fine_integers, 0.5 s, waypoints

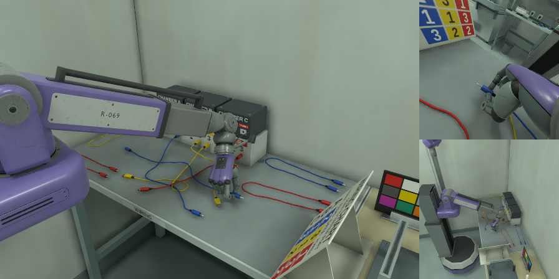R 550 -152 784, 14 -26 -96, -93 -37 -4, 0, tips 18 36 104, 19 59 104, 7 32 72, -8 29 66, -17 31 57. Base. Camera -95 -701 1423, 62 63 -46, 70 -71 -2
55000,-15155,78353,24634,-16769,3992,0,1781,3585,10408,1866,5908,10446,674,3232,7181,-815,2885,6581,-1684,3096,5726,0,0,0

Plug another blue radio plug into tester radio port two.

55041,-15083,79215,24709,-16654,4002,0,1812,3721,10275,1914,5450,10205,673,3278,7276,-806,2987,6583,-1667,3093,5978,-3,9,-1
